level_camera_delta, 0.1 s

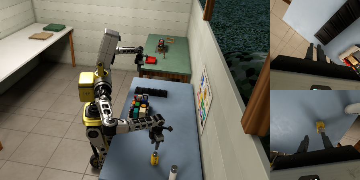R 175 1045 979, -1 100 1, 38 1 -93, 43. L 84 994 1896, 0 100 0, 36 -1 -93, 13. Base. Camera 1189, 2 54 84, 100 -5 0

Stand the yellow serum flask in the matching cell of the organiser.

R507509478500505499500 L500500500 B500500500
